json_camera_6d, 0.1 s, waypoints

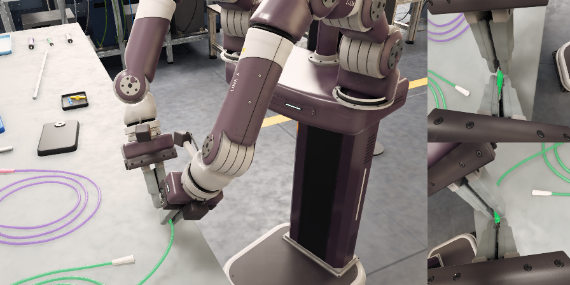R -101 111 795, 25 97 3, -91 24 -33, 8. L -84 136 770, -47 55 69, 86 9 51, 9. Base. Camera 570, -4 -85 -53
{"right": {"position": [-0.101, 0.111, 0.795], "rotation": [0.323, -0.056, -0.945, -0.913, 0.243, -0.327], "gripper": 0.008}, "left": {"position": [-0.084, 0.136, 0.770], "rotation": [-0.216, -0.831, 0.513, 0.856, 0.091, 0.509], "gripper": 0.009}, "base": [0.000, 0.000, 0.000]}

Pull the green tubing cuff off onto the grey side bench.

{"right": {"position": [-0.104, 0.109, 0.797], "rotation": [0.325, -0.061, -0.944, -0.913, 0.239, -0.330], "gripper": 0.000}, "left": {"position": [-0.082, 0.138, 0.768], "rotation": [-0.223, -0.829, 0.512, 0.854, 0.088, 0.514], "gripper": 0.000}, "base": [0.001, 0.000, 0.001]}
